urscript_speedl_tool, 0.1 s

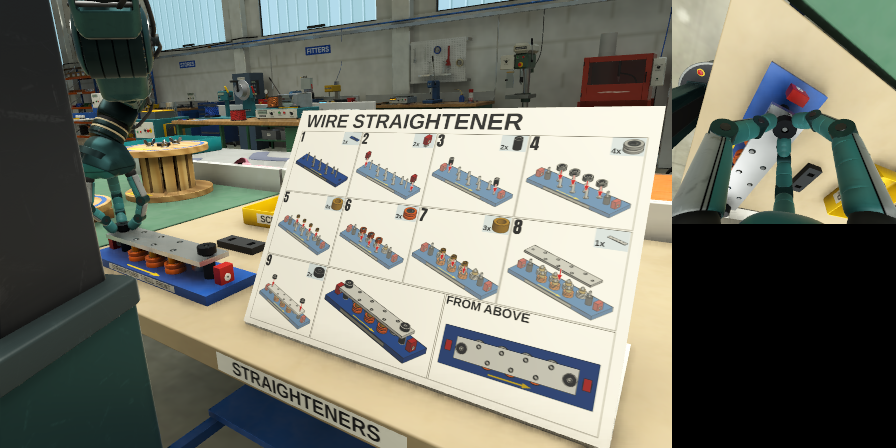R -411 224 831, 3 100 4, 59 -5 80, 23, tips 0 -18 151, 17 10 151, -18 10 151. Base. Camera 295, -1 28 96, 100 5 0

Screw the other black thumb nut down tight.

speedl(in_tool([-0.004, -0.002, -0.001, 0.02, -0.06, 0.19]), a=5)
rq_move(221)
set_thumb([0.000, -0.013, 0.002])
set_index([0.000, 0.000, 0.000])
set_middle([-0.002, -0.009, -0.009])
set_base([0.000, 0.000, 0.00])
